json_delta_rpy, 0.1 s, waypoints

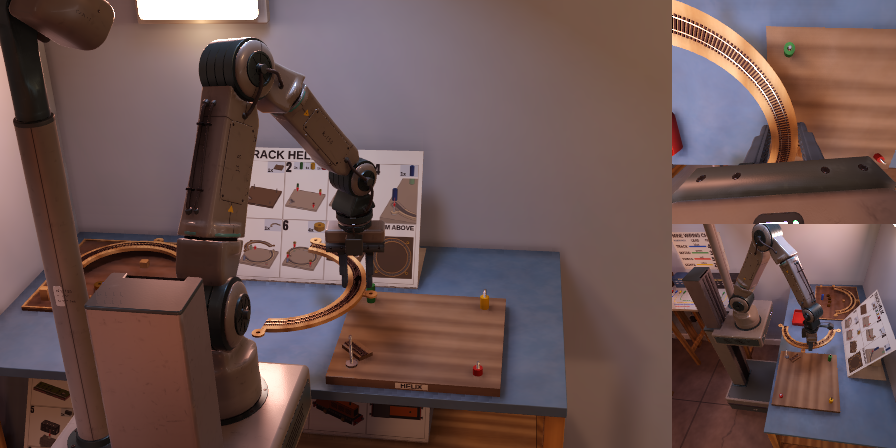R 445 -162 133, 0 0 -100, 11 -99 0, 36. Base. Camera -1141 -486 1039, 88 20 -44, 20 -98 -5

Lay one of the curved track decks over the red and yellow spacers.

{"arm": {"position": {"x": -23.0, "y": -74.2, "z": 0.3}, "rotation": {"roll": -0.4, "pitch": 0.2, "yaw": -11.9}, "grip": 0.24}}
